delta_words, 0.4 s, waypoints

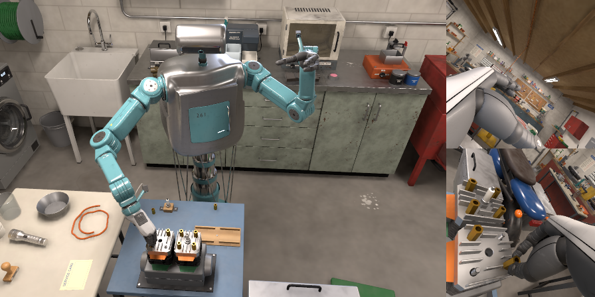R -261 1029 755, 0 100 0, 66 0 -75, 1, tips 13 35 125, 18 58 126, 7 45 69. L 222 463 1017, -80 -5 -60, -59 27 76, 96, tips 15 12 123, 21 -106 124, 4 -106 125. Base. Camera 2015, 0 62 78, 100 0 0

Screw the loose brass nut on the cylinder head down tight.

R right 0 open 6t503495500i497505500m500500499 L right 0 B500500500
